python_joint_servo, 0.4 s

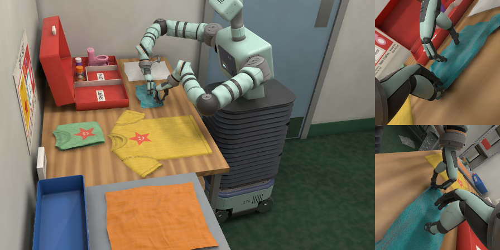R joints 90 63 -72 105 120 -59 -12, 526 -85 813, 0 -1 -100, 12 99 -1, 45, tips 12 11 104, 18 68 105, 3 68 105. L joints 84 41 -65 122 76 -109 114, 493 9 800, 0 0 -100, -97 26 0, 0, tips 13 -36 102, 18 -47 105, 3 -45 104. Torso joints 120. Base. Camera 985 1469 1671, -34 -77 -55, -93 36 7
right.servo_j([1.575, 1.094, -1.262, 1.826, 2.092, -1.024, -0.208])
right.gripper.move(0.045)
right.move_thumb(0.012, 0.011, 0.104)
right.move_index(0.018, 0.068, 0.105)
right.move_middle(0.003, 0.068, 0.105)
left.servo_j([1.459, 0.712, -1.137, 2.123, 1.320, -1.907, 1.982])
left.gripper.move(0.000)
left.move_thumb(0.013, -0.036, 0.102)
left.move_index(0.018, -0.047, 0.105)
left.move_middle(0.003, -0.045, 0.104)
torso.move(0.120)
base.move(0.000, 0.000, 0.000)

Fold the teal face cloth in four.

right.servo_j([1.575, 1.093, -1.262, 1.824, 2.094, -1.026, -0.210])
right.move_index(0.018, 0.069, 0.105)
left.servo_j([1.461, 0.713, -1.140, 2.135, 1.325, -1.917, 1.996])
left.gripper.move(0.007)
left.move_thumb(0.013, -0.027, 0.104)
left.move_index(0.018, -0.053, 0.105)
left.move_middle(0.003, -0.053, 0.105)
